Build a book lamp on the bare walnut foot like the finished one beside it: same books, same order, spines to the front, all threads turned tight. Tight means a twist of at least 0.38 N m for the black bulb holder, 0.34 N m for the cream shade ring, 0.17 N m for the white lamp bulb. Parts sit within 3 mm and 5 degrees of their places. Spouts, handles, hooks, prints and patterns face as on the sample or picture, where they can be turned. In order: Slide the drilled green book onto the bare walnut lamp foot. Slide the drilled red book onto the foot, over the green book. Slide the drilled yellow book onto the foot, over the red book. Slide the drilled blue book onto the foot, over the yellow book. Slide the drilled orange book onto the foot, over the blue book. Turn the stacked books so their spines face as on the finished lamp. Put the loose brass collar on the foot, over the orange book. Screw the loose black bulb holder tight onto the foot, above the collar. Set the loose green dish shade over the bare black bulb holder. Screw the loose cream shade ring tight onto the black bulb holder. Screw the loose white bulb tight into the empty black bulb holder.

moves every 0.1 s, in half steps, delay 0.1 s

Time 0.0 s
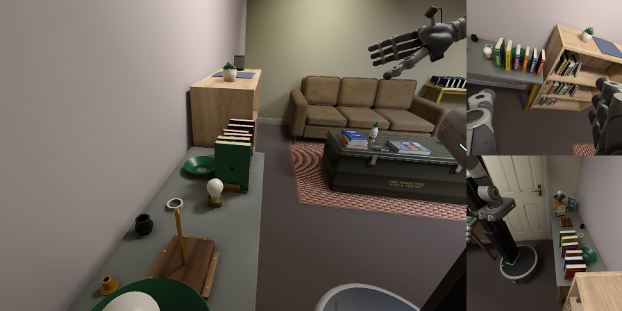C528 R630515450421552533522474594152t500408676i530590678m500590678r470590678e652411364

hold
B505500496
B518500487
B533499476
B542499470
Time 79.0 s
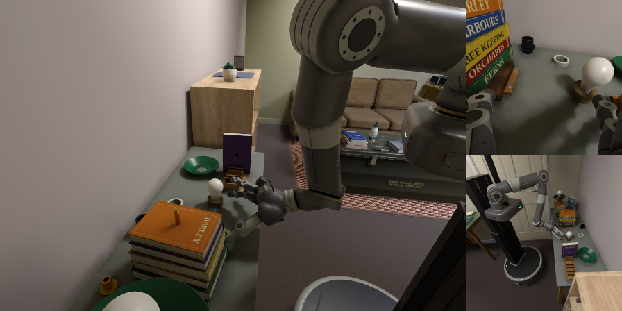C528 R500616374411542517515492599152t500407676i530625657m500591678r470625657e537495335

R511500485500504498500
R515500482498506500500
R515500474498506500500e509500476
R518502468498508500500t500497499e510498471
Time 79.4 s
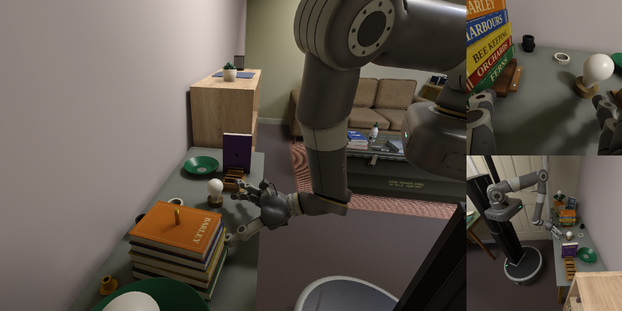C528 R503616371412542521519493598152t500409677i530625657m500591678r470625657e537494333

R518502461498508500500
R515502458498508500500t500495498
R513502454498508500500t500494497
R510502451498510500500t500493497
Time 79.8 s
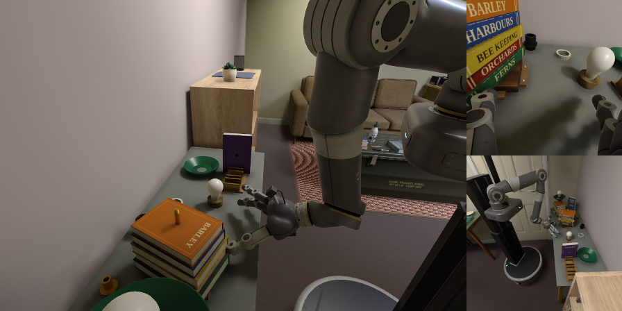C528 R507616364413542526526494596152t500411678i530625657m500591678r470625657e540494327

R508502451498510500500t500493497
R503502450498510500500
R498500451498510500500t500494497
R493500450498510500500
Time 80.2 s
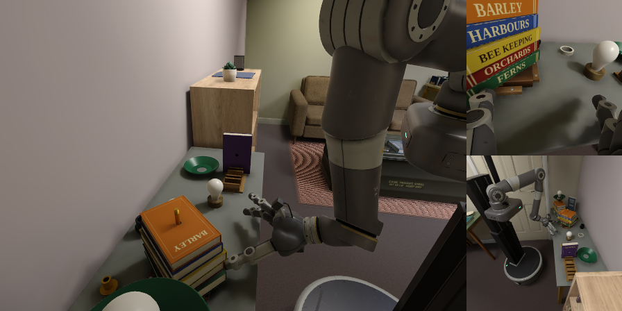C528 R509616354415542532533495594152t500408676i530625657m500591678r470625657e542492321

R492502453498512502500
R488502454498512502500
R482502455498510500500t500498499
R479502458498512500500
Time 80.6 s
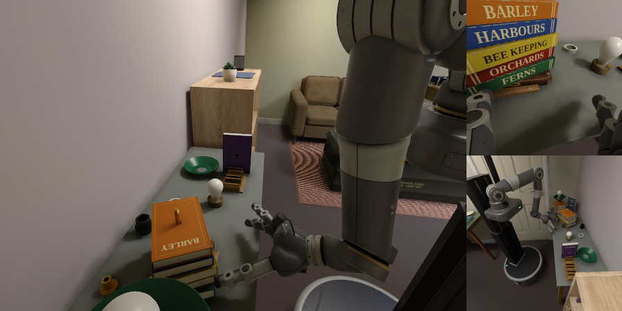C528 R508617344418542538541496591152t500405675i530625657m500591678r470625657e545491316

R477502462498512500500t500499500
R477500468498510500500
R480500476498508500500t500501500
R484500485498506502500t500501500
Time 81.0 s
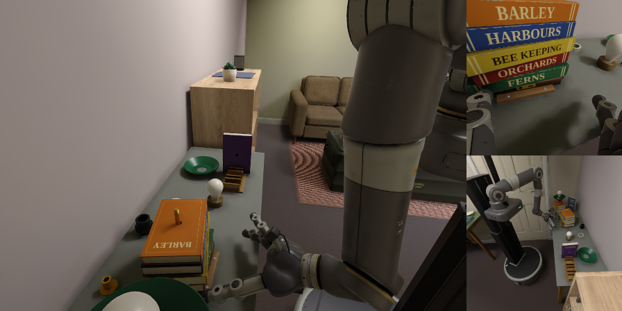C528 R503617336421542544548498588152t500404675i530625657m500591678r470625657e546490314

R488500492498504502500t500501500
hold
hold
R498500502500502500500t500501500
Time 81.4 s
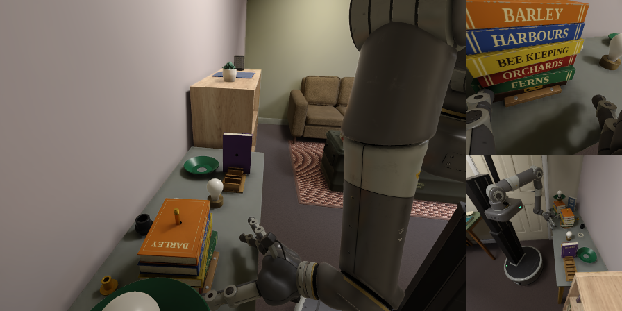C528 R501617333422542546550499587152t500406675i530625657m500591678r470625657e547490314

hold
Rt500502501
R506500501
R515496501
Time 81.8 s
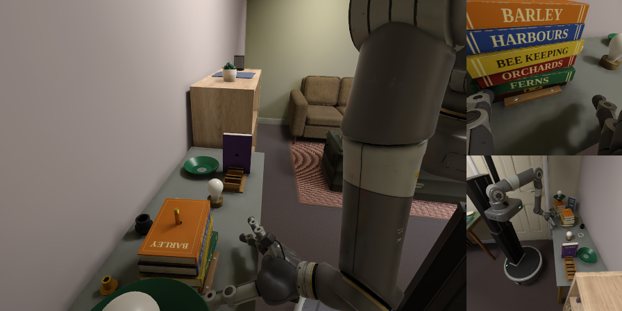C528 R501617333422542546550499587152t500406675i530625657m500591678r470625657e547490314

R519488502
R516478509e501480506
R507472513
R499474513
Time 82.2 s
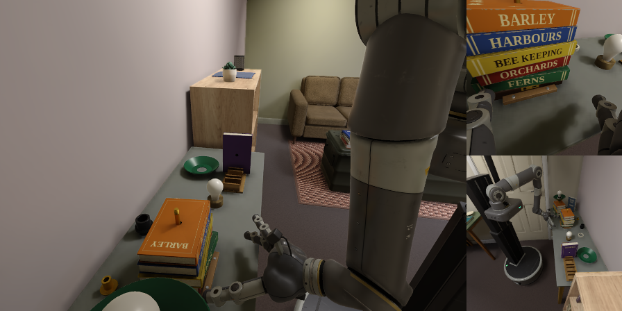C528 R505614334422542546550499586152t500407676i530625657m500591678r470625657e547488314

R491484506
R487494499
R485498497
R485500495
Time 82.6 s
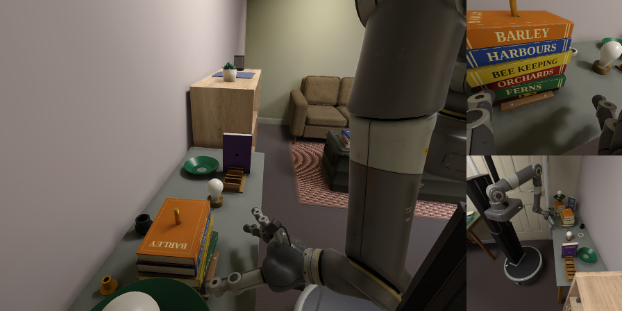C528 R503611336422542546550499586152t500407676i530625657m500591678r470625657e547484316

hold
R496500499
hold
hold
